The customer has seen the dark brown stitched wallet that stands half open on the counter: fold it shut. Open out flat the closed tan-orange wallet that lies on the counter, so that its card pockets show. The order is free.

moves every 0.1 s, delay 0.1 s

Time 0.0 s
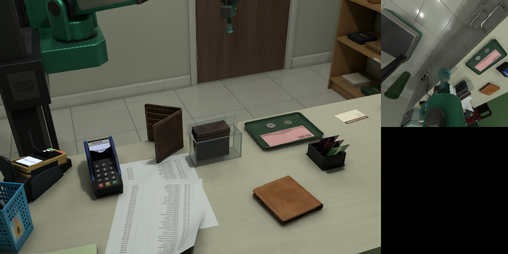C532 R528616578501600498594498466040e506574589

hold
R500501499500502498500
R500503497501505495500
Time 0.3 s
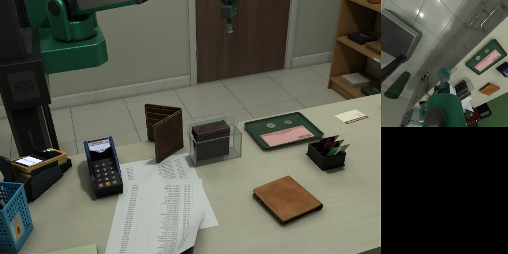C532 R528616578502600498594497465040e505574589

R500506494501508491500
R500508492502511488500
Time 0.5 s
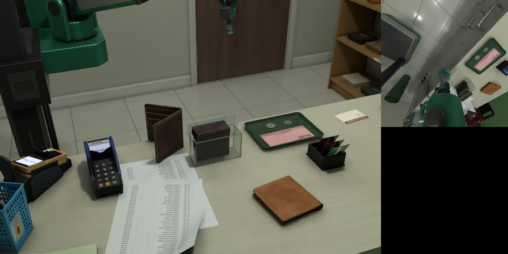C532 R528617576508600498591492460040e502575588

R500508492502512487500
R500508491502513487500
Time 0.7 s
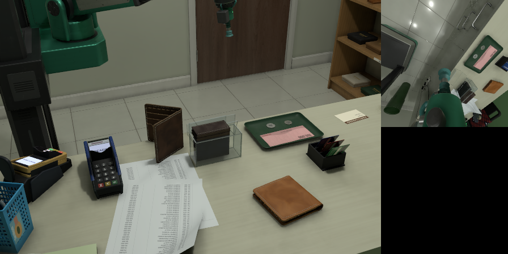C532 R528619575518598498586483451040e498577587

R500508491503513487500
R500508491504513487500
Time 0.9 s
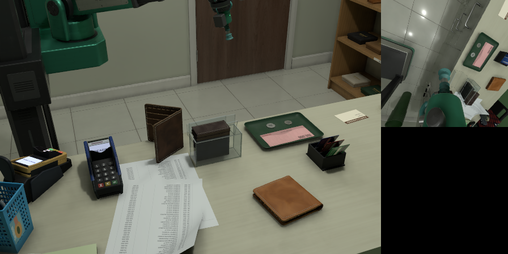C532 R528621573528596498578476443040e493580586

R500508491503513488500
R500509491503513488500
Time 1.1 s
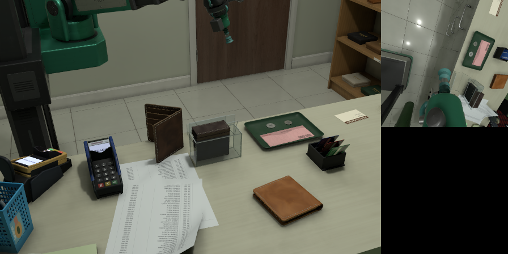C532 R528623570536593497570471434040e489583585

R500509491504513488500
R500509491504513488500
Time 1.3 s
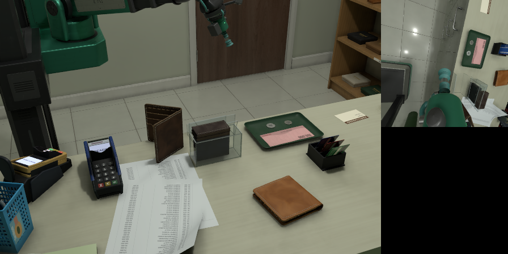C532 R528625568545589496560467427040e486586584

R499508491504513487500
R499508491505514487500
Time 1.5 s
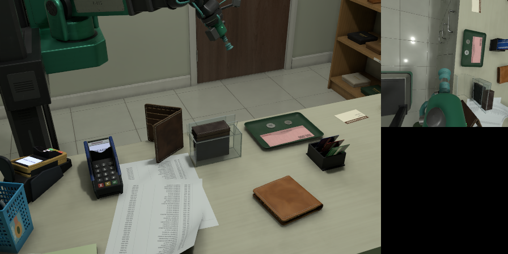C532 R528627566553585493549463421040e482589583

R499508491505513488500
R499508491505513488500
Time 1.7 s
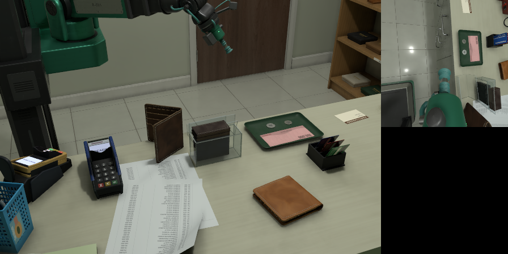C532 R528628564560580491537463415040e478593583

R498509490505513488500
R498508490505513488500
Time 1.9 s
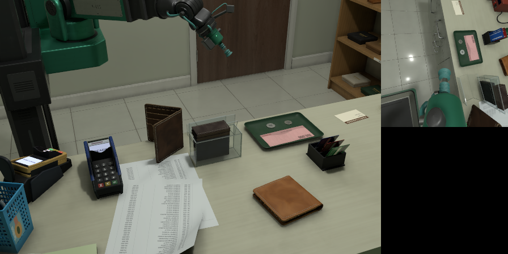C532 R527630562566574487524463410040e475597583

R498508490505513488500
R497508491505513488500
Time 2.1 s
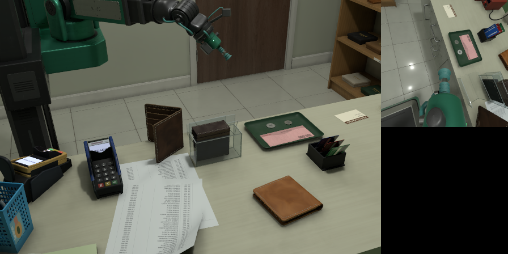C532 R527632560571568483511465407040e472601583

R497508491505512488500
R497507490506513487500
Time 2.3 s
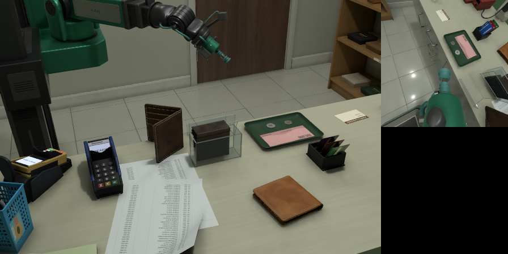C532 R526634558575562478500468405040e470605584

R496508490506513488500
R495508491506512488500
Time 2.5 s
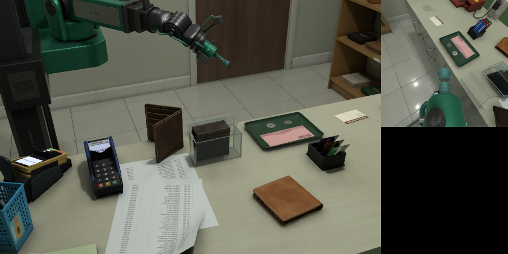C532 R525636556579556473487473405040e467608584

R495507491505512488500
R495507490505513488500
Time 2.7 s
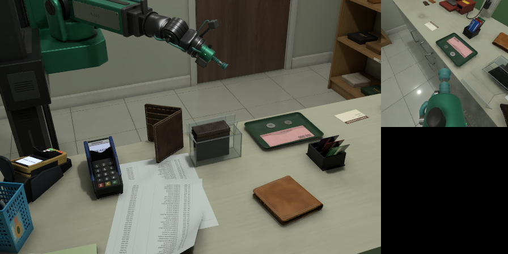C532 R524637554581549468476478405040e465612585

R494507490506513487500
R493507491506512487500
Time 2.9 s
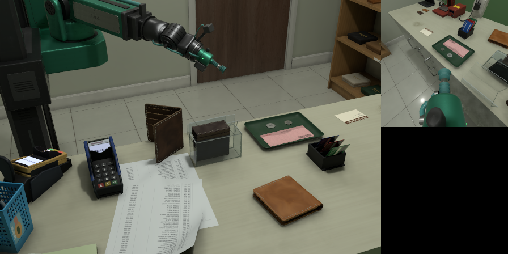C532 R522639552582543462465485408040e463616585

R493507491506512488500
R493507491506512488500
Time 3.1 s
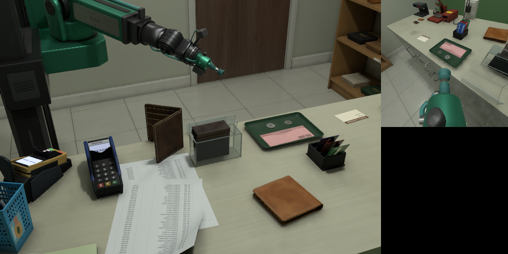C532 R521640550582537456456493411040e462620586

R492507491506513487500
R491506491506513487500
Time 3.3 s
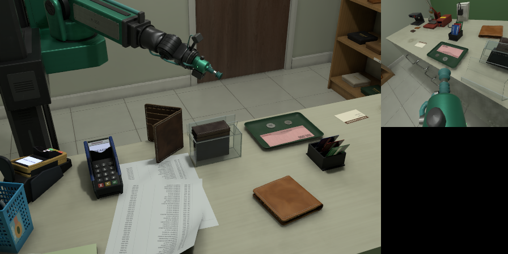C532 R519642548581530450447502415040e461623587

R491506491506512487500
R491506491505512488500
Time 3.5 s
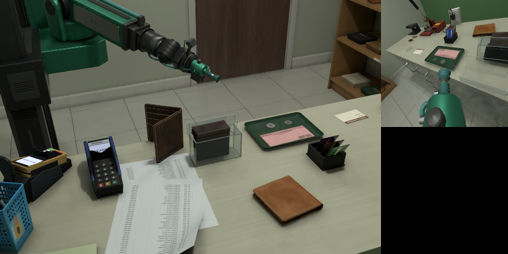C532 R517643546579525444440511421040e460626588

R490507491505512488500
R489507492506512487500
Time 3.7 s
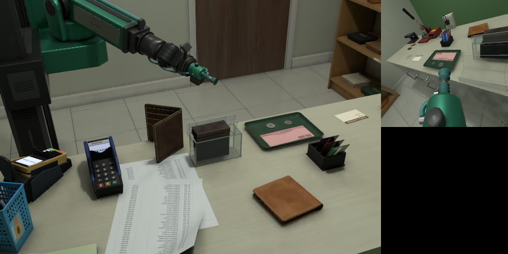C532 R515644544575519437434520427040e459629589

R488506492506512487500
R488506492505512487500
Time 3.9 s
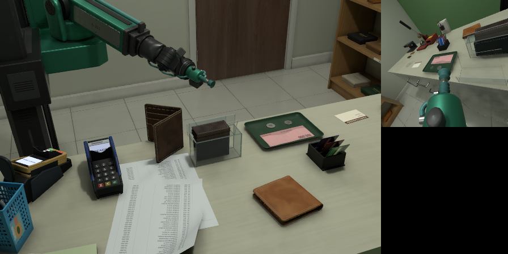C532 R512646542571515431431530435040e459632590

R489506493505512487500
R489506493505512487500
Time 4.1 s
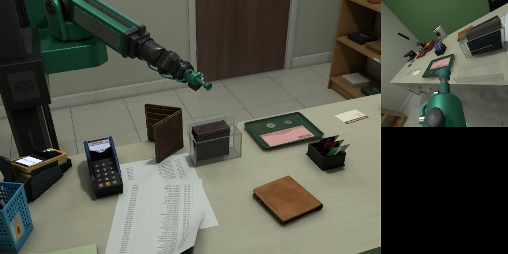C532 R510647541566510426429539442040e459635591

R487506492505512486500
R487505492505512486500
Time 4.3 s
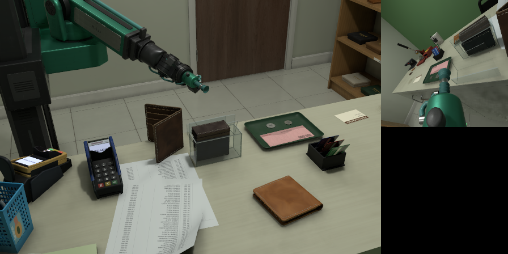C532 R507648539560506420428549450040e459638592

R487505493504512487500
R487505493504512487500
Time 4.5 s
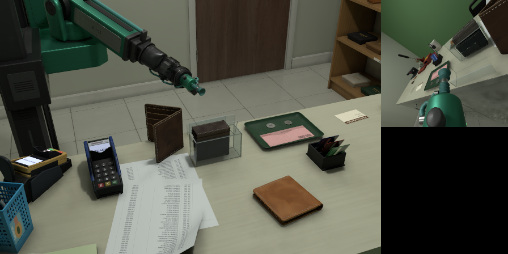C532 R504650538553503415430558458040e459640593

R487504493504512487500
R487504493504512486500
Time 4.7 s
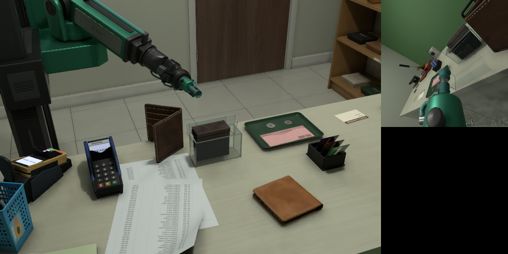C532 R501651536545500411433566467040e460642593

R487504494503512486500
R487504494503512487500
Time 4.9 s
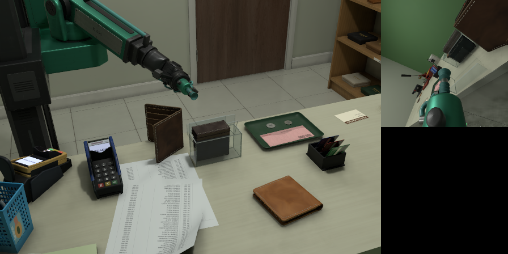C532 R498651535536498407438574474040e461643593

R486504493503512486500
R486504493503511486500
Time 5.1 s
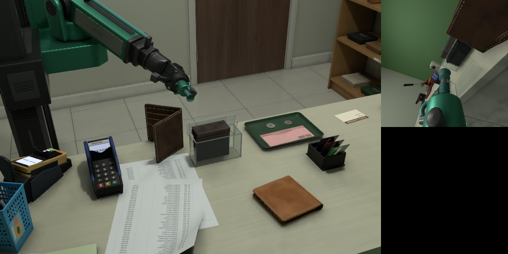C532 R495652533528496404444580481040e462645593

R486504493503512486500
R486504493502513486500
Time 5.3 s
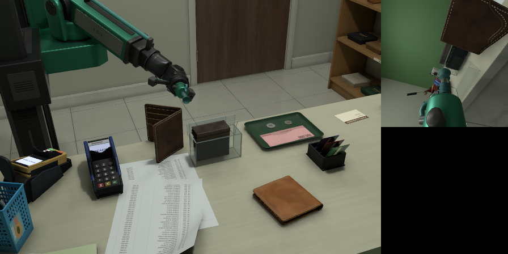C532 R492653532518496402452587487040e464646593

R487504493502512486500
R486503493502512486500
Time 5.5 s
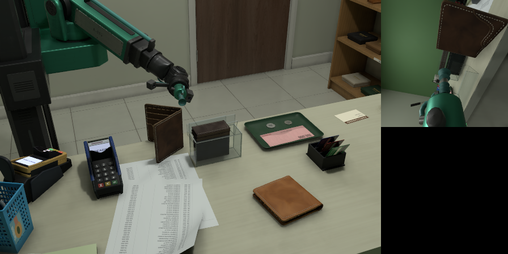C532 R489654530509495400460591492040e465647592

R486503493501513486500
R487503492501513486500
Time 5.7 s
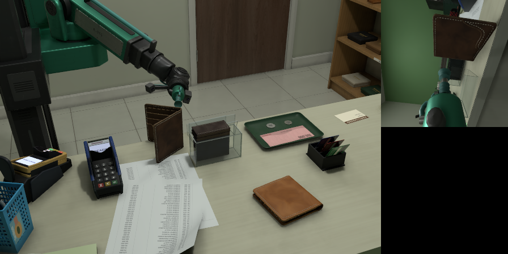C532 R485655529498496400470595496040e467648590

R488503492501512487500
R488503492500513487500
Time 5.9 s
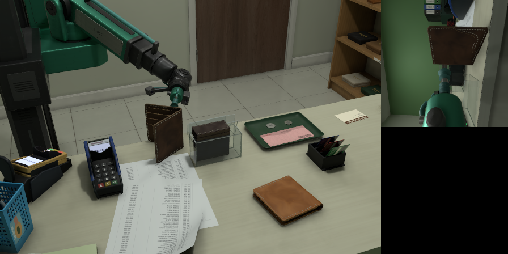C532 R483655527489497401480598499040e469648589

R489502493500512488500
R491502493500511489500
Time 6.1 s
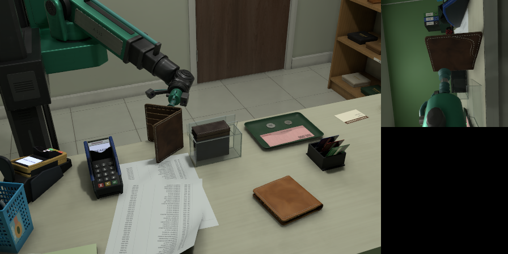C532 R480656526479498402489599500040e471648586

R493501495500509491500
R495501496499506493500
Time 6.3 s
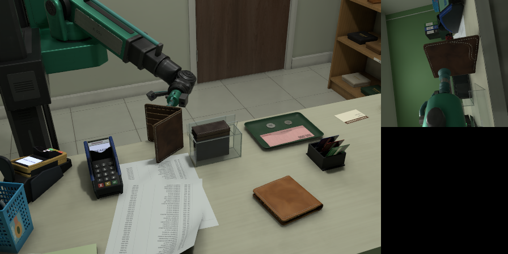C532 R478656524472500404496600501040e473648585

R497501498499504496500
hold
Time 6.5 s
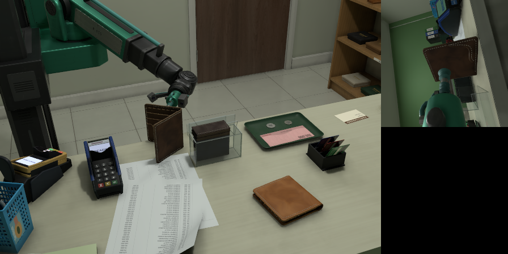C532 R477657524469500405500600500040e473648584

hold
R500499499
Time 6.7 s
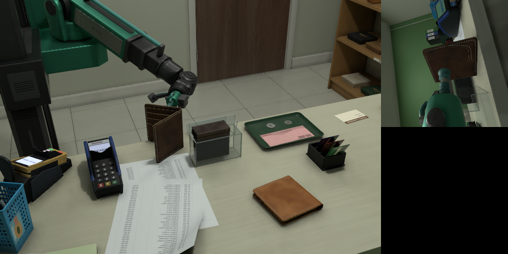C532 R478657524469500405500600500040e473648584

R498498492
R497497485500500500460
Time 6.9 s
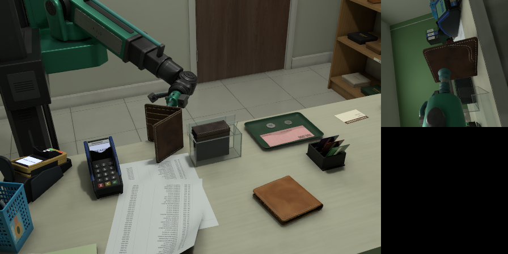C532 R477656523469500405500600500040e473648582

R497496483
R497497484
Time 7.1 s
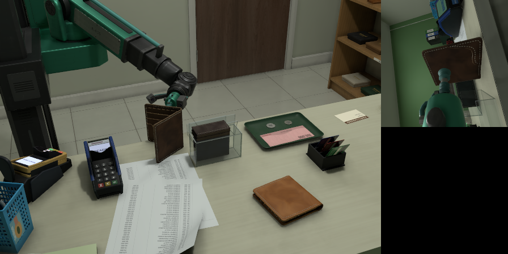C532 R476655519469500405500600500040e473647579

R497498487
R497499490
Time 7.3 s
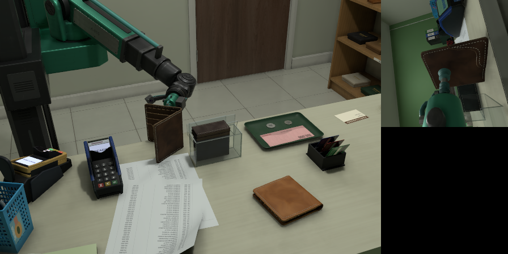C532 R476655516469500405500600500000e472647576

R498500493
R499500496
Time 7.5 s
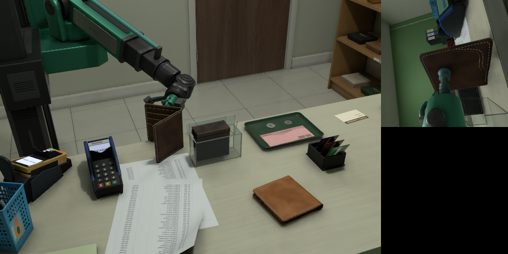C532 R475655514469500405500600500000e472647575

R499500498
hold
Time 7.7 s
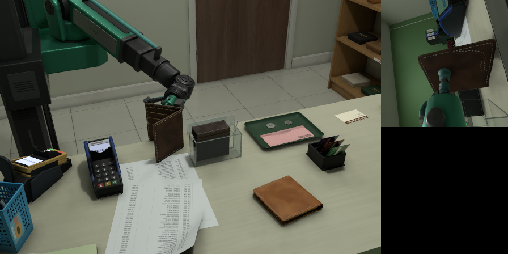C532 R475655514469500405500600500000e472647575

R500500500
hold
R500500499501500500500
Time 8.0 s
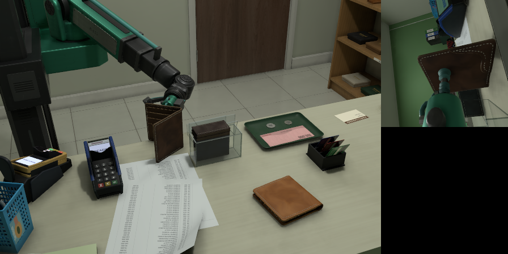C532 R475655514469500405500600500000e472647575

R501498496504499501500
R501496494506497501500
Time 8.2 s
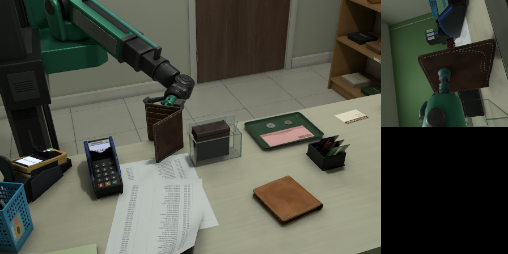C532 R475655513470502405499600502000e472646574

R499497492504491501500
R497500491502484500500
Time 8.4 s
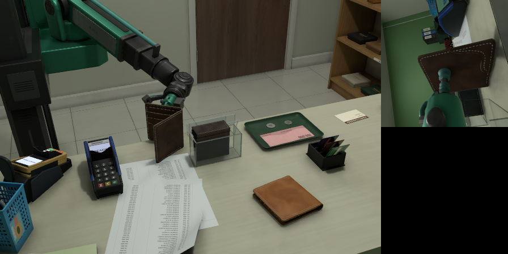C532 R475654511475505403498600506000e469644573

R497501491501482499500
R497501490501481499500
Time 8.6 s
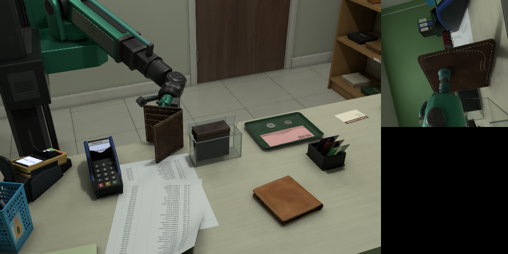C532 R474654509489506401498600506000e462643573

R499501490501481499500
R499501490501481498500
